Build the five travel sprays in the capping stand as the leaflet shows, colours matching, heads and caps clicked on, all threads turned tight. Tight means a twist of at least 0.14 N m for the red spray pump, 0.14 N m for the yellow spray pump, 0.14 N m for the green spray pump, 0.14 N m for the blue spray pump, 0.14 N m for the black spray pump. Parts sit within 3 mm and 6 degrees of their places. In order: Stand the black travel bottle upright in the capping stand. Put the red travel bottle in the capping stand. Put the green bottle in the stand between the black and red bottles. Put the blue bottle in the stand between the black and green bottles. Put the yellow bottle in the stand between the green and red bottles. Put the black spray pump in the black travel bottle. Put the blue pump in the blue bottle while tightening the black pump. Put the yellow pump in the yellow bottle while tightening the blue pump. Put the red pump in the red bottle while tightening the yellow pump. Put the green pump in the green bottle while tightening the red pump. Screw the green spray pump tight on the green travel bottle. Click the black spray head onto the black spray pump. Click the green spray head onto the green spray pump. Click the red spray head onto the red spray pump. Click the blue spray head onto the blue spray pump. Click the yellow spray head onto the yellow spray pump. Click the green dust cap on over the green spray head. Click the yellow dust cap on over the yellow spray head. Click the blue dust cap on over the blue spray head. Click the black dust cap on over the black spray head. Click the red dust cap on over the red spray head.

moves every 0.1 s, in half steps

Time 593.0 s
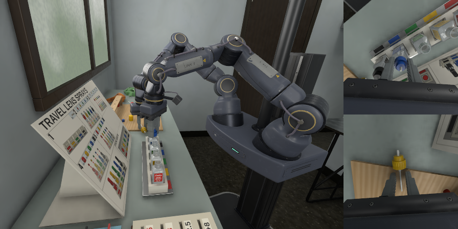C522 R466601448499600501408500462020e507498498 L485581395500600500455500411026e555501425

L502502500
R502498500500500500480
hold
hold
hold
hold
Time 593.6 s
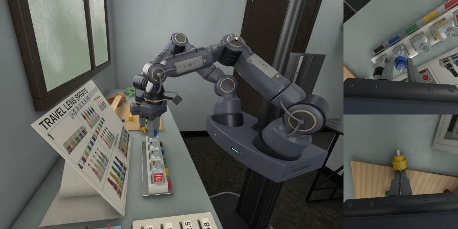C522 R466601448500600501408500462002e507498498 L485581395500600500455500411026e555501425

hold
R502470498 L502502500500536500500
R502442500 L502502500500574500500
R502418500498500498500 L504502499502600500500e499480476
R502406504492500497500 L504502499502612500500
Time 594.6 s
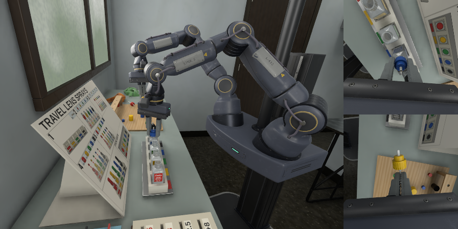C522 R466562452510596475408500461002e523487508 L485581395500600500410500544026e555492414

R503450506483500494500 L504502498500618500500
R502476502492500497500 L504502498500616500500
L504502498500614500500e495488464
L504502498500616500500
L502502498498616500500
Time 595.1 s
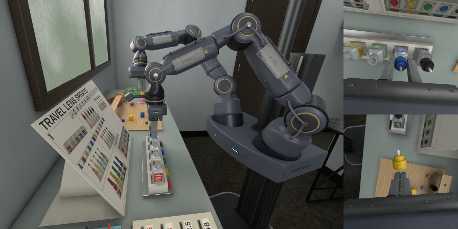C522 R466558453512595470408500461002e525486510 L485581395500600501491499600026e555487404

R502498500500500500500 L502502498498616500500
L502502498498618500500
L502502498500616500500e495494464
L502502498500618502500
L502502498500616502500
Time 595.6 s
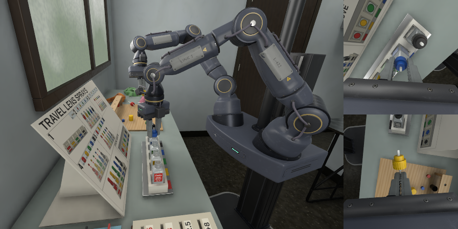C522 R466558453513595470408500461002e525486510 L486581395500600500581500558026e554485394

L502502498500618502500
L502502498500616502500e493500463
L502502498500616502500
L502502498500618502500
L502502498500616502500
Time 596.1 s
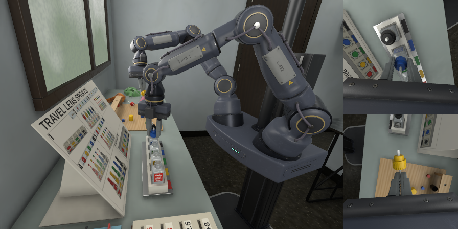C522 R466558453513595470408500461002e525486510 L486582395500600500592499460026e553485384

L502502498500608502500
L502502498500592500510e493506475
L500502498502556500508
hold
L502500498500504502500
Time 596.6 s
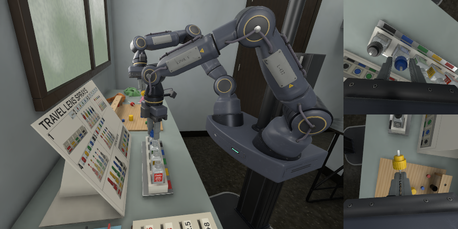C522 R466558453513595470408500461002e525486510 L485582395501600500558500419036e552486378

hold
hold
hold
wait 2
L502498500500464500500
L502498500500426500500
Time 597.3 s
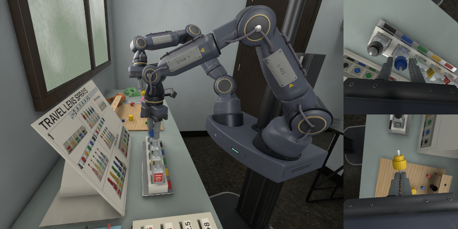C522 R466558453513595470408500461002e525486510 L485582395500600500565500424034e552485379

L502500500500400500500
L504500498500390500500e505498540
L504498498500384500500
L502498500500386500500
L502498500500386500500
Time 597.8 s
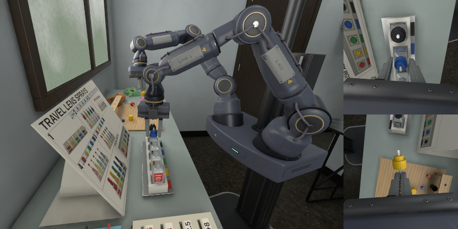C522 R466558453513595470408500461002e525486510 L485582395500600500599500511034e553485388

L502498498500386500500
L504498498500384500500e504506546
L504500499500384500500
L504500499498384500500
L502498500500384500500
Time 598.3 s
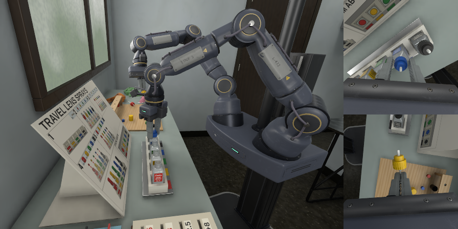C522 R466558453513595470408500461002e525486510 L485582395500600500543500590034e555486399

L502498498500384500500
L502498498500386500500e499516542
L502498500500384500500
L502498500500384500500
L502498498500386500500
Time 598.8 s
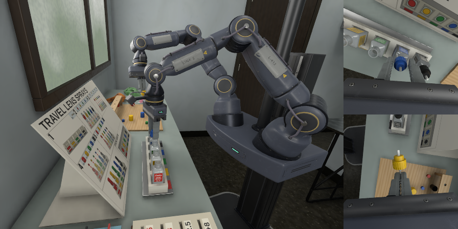C522 R466558453513595470408500461002e525486510 L485582395500600500443500582034e555489409

L504500499500386500500e499522538
L504498499500386500500
L504500499500384500500
L502498498500384500500e498528534
L502498498500386500500
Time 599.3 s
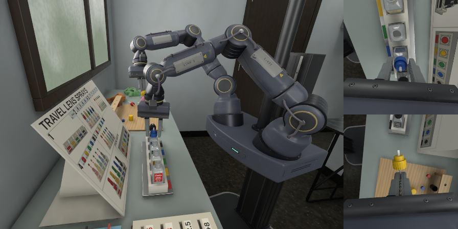C522 R466558453513595470408500461002e525486510 L485582395500600500400500494034e555495418

L502498500498388500500
L504498499498386500500
L502500498500396502500e497526527
L502500498500408502482
L502498500500444500500
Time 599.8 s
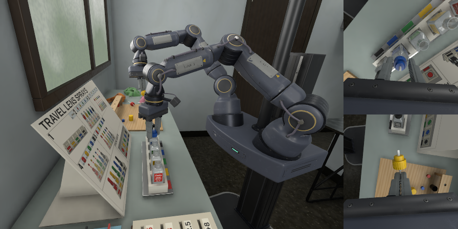C522 R466558453513595470408500461002e525486510 L485582395500600500447500415034e555501425

L504498499500480500500
hold
L504500498500500500500
hold
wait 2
L502500498500538500500
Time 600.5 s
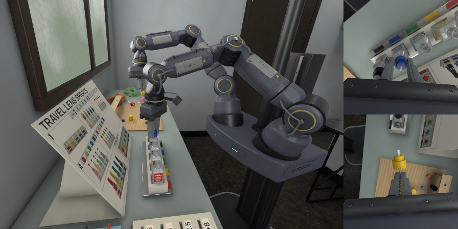C522 R466558453513595470408500461002e525486510 L485582395500600500455500411026e555502425

L502500498500578500500
L504500498500604500500e499480478
L504500498500612500500
L502502498500620500500
L502502498500620500500e498478468
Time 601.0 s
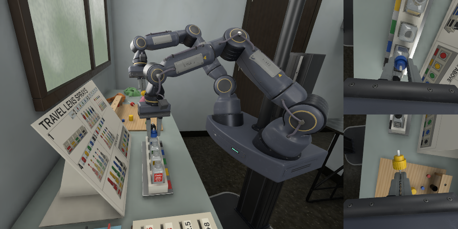C522 R466558453513595470408500461002e525486510 L485582395500600500403500477026e555496419

L502502498500620500500
L502502498500620502500
L502502498500620502500e500480466
L502502498500620502500
L502502498500620500500
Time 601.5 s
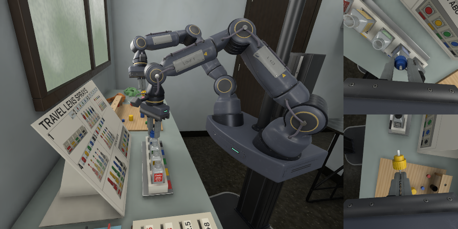C522 R466558453513595470408500461002e525486510 L486582395500600500434500575026e555490410

L502502498500618500500
L502502498500620502500e495488464
L502502498500620502500
L500502498500620500500
L500502500500620500500
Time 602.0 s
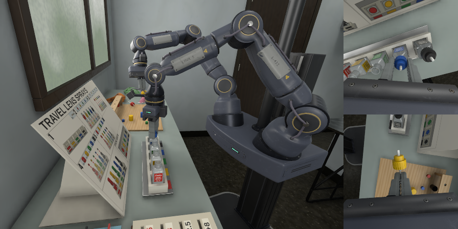C522 R466558453513595470408500461002e525486510 L486582395501600500534500594026e554486399

L502502500500620502500
L502502500500622502500e495496462
L502502500500618500500
L502502500500620500500
L502502500502618500500
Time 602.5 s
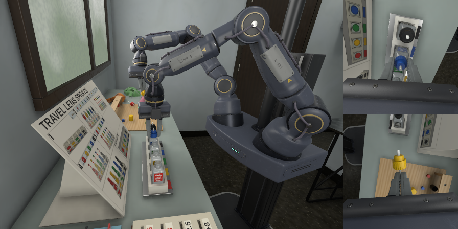C522 R466558453513595470408500461002e525486510 L485582395500600499599500515026e553485389

L502502500502620500500e493502463
L502502500500618500500
L502502500500620502500
L504504499502618500500
L504504499502618500500
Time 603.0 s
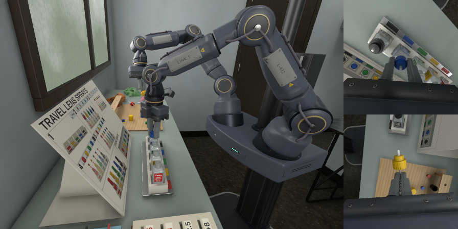C522 R466558453513595470408500461002e525486510 L485582395500600500560500420026e552485378

L504504499500608500500e492510471
L504504499500596500510
L504502499500558500508
hold
hold
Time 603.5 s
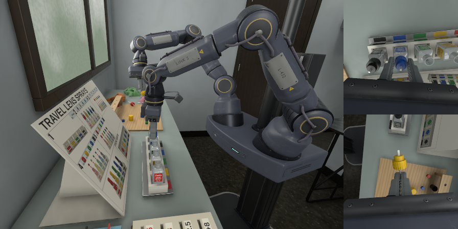C522 R466558453513595470408500461002e525486510 L485582395500600500499500400035e551487373

hold
L502500498
L502500498500500500500
hold
hold
L502498500500464500500
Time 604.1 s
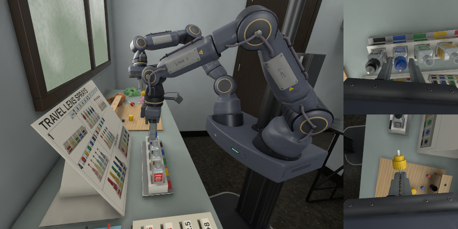C522 R466558453513595470408500461002e525486510 L485583395500600500499500400034e551487373

L502498500500426500500
L502498500500404500500
L504498499500394500500e507492535
L504496499500390502500
L504496499500388500500
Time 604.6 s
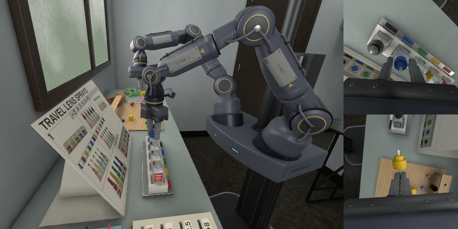C522 R466558453513595470408500461002e525486510 L485583395500600500573500431034e552485380

L502498498500386500500
L502498498500386500500e503500542
L502498500500390500500
L502498500500390500500
L502498500500396500500
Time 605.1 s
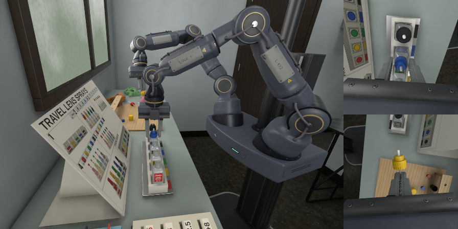C522 R466558453513595470408500461002e525486510 L485582395500600500597500526034e553485389

L504498499500412500482
L504500499500446500500
hold
L502498498500496500500
hold
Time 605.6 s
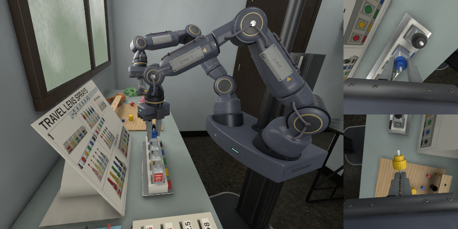C522 R466558453513595470408500461002e525486510 L485582395500600500577500563026e554485393

hold
L502498498500506500500
L502498498500534500500e498502496
L502500498500566500500
L502500498498588502500
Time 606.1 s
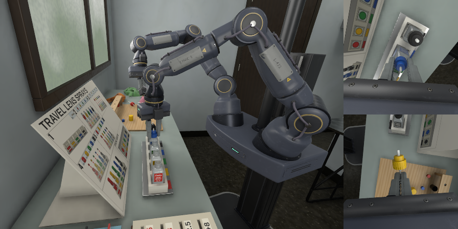C522 R466558453513595470408500461002e525486510 L485582395501600500590499544026e554485392

L504500498500598502500
L502500498500600502500
L502500498500604500500
L502500498498602500500e494504472
L502500498500602502500
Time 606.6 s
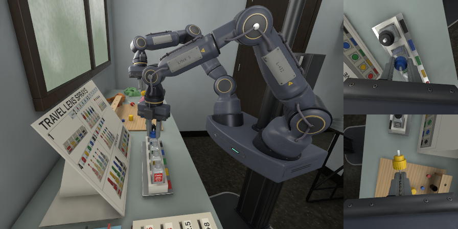C522 R466558453513595470408500461002e525486510 L485583395501600500590499456026e552485382

L502500498500602502500
L502500498500602502500
L502500498500594502500e495506476
L502500500500584500500
L504500499500556500500
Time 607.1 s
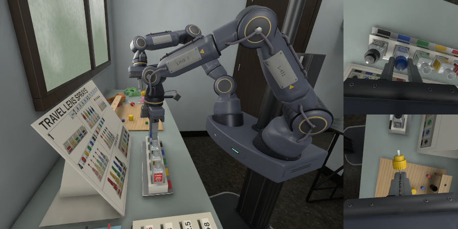C522 R466558453513595470408500461002e525486510 L485583395500600500527500404027e551486375

L504500499500528500500
hold
hold
L504500499500502500514
hold
hold
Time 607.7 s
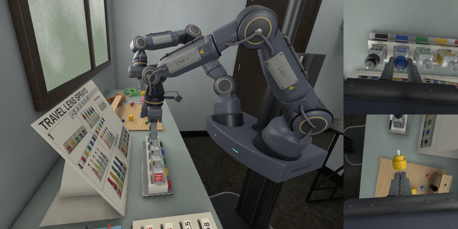C522 R466558453513595470408500461002e525486510 L485583395500600500516500401026e551486374

hold
hold
L502498500500502500500
L502494498
L502468498
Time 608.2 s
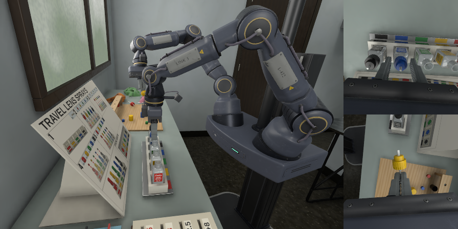C522 R466558453513595470408500461002e525486510 L485582395500600500515500401040e551487374

L502440498502496500500
L503424496506472501500
L507424489510444503503
L508442485516422502500
L510460485520410501500
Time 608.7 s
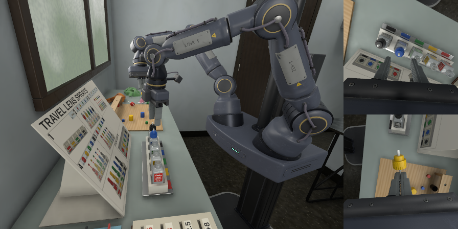C522 R466558453513595470408500461002e525486510 L486566393497600508555509417043e559480371

L510472483522406497500e529480492
L510474483523404493500e527480493
L508476483527406491500e523484491
L508476483529404488500
L508474483530402484500
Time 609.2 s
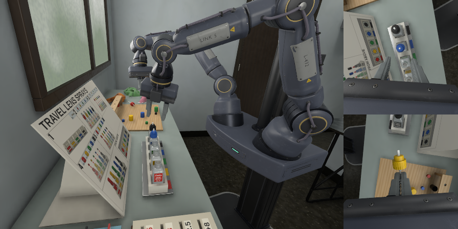C522 R466558453513595470408500461002e525486510 L488559389489596526599513492043e567475369

R505498493498500500500 L510474483530404480500
R512498470494500497500 L510474483533404476500
R522496439489500495500e484512498 L510476483535406471500
R534496401481500492500 L510476481536408469500
R545496375475500491500 L508474483536410467500
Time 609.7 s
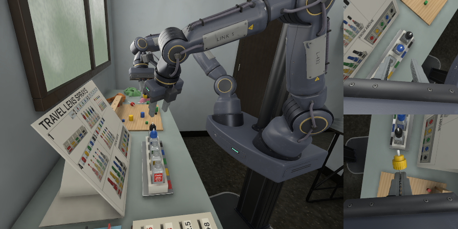C522 R471558438517590461408500461002e522488510 L490553385482589542570481569043e573472365

R549494363472500489500 L510472483538414465500
R549492361472500487500 L510472483538420463500e510496497
R547492363470500488500 L510474481537424461500
R547492365470500490500 L508474485537430461500
R543492380475500491500 L508476485536440465500
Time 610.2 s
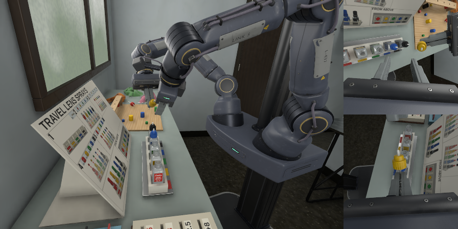C522 R483557403525576441408500461002e512494502 L491546380476579556502442582043e576471364

R539494394477500491500 L510476485532448468500
R528494422483500492500 L508482487525460475500
R519496447487502496500 L505488493518474484500
R511496472 L504492498509488491500
hold
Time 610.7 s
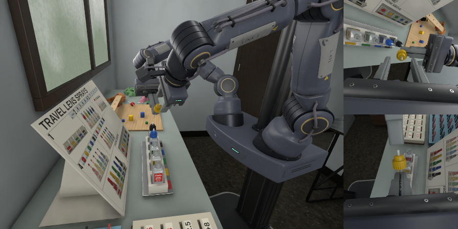C522 R488556388528568432408500461002e506498496 L492543378474573563471432567043e578470362

L502498500
hold
hold
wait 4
L498510512504500503500
L493522523509500505500
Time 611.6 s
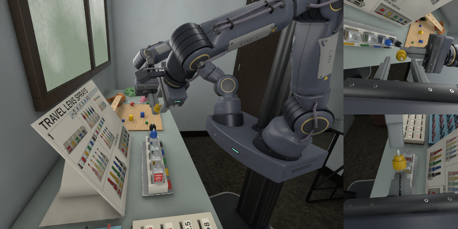C522 R488556388528568432408500462002e506498496 L492544379473572564472430566043e577471361

L490530530
R500500500 L490528530
L491522525
L496516519
L499508508502500500500
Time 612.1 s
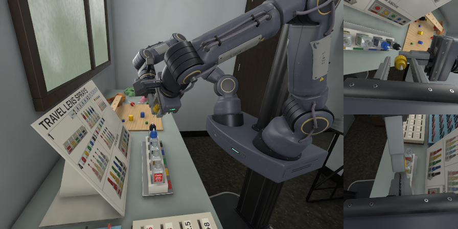C522 R488556388528568432408500461002e506499496 L489551386473570566473429565043e573472362

hold
hold
L502498502500500502473
hold
hold
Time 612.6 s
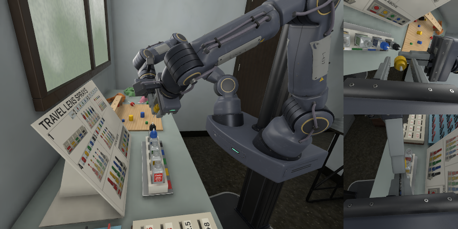C522 R488556388528568432408500461002e506499496 L489551386472570566473428564043e573473362

hold
hold
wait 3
L502498500500500500500
R504498499500500500514
hold
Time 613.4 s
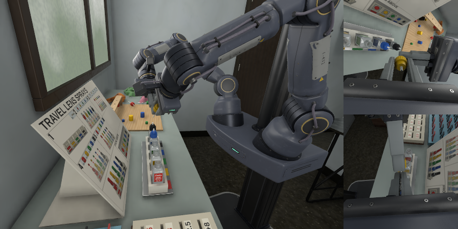C522 R488556388528568432408500462002e506498496 L489551386473570566473428564026e573473362

hold
hold
hold
hold
R501496504
R494482519
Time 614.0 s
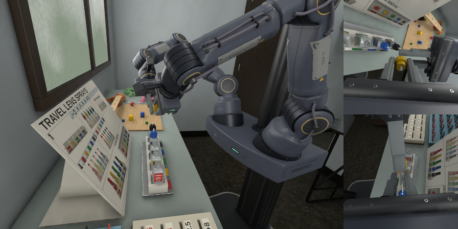C522 R488556388528568433408500461016e506498496 L489551386472570566473428564026e573473362

R485466542502500502500
R471462574511500505500
R461470602519500508500 L504498499500498498500
R452490617530500512500 L503498496498488488500
R448506628538500515500 L503500490497476474500
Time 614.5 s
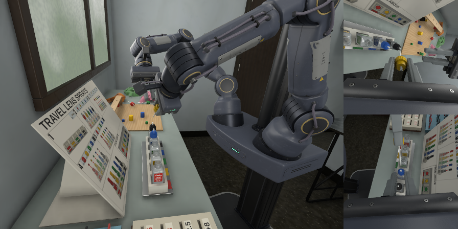C522 R479549409524577442408500462016e515492503 L489551385473571565468429563026e573472363

R448514628540500517500e523482509 L502500484495462462500e492498535
R448516628540502515504 L501500480494450452500
R457516606527522509500 L504500481493442448500
R463516587515544504500 L503500479493434446500
R463518589508568503500 L505500477491428449500
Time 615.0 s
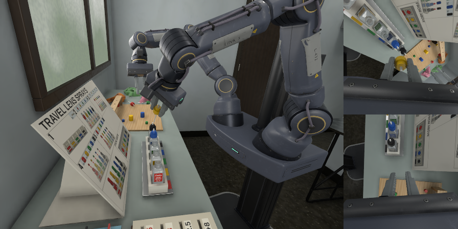C522 R467553437510592462403500476020e523486507 L489551380479584550420456540026e571472373

R459520602508584501500 L503500477492424451500
R456522612508592499500 L503500477490418453500e481510557
R454522613508590499500 L503498477488416455500e477514559
R454524617508592497500 L503498477487414459500e477516559
R455522619506592497500 L505500477485412464500e477518557
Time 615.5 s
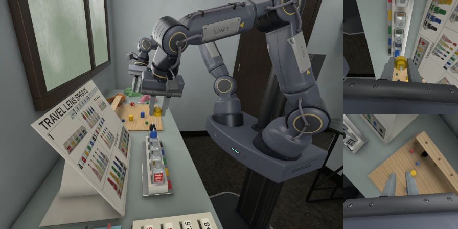C522 R454559466483594472415500552020e534479509 L489551375487595529404495474026e567474386

R459522618505592495500 L505500477484410468500e477522555
R461522618505592493500 L503500477482410472500e475526554
R460522616505590493500 L503504477483412478500e474530552
R461522618503592494500 L503510477482416482500
R463522618501592494500 L504520481482428486500
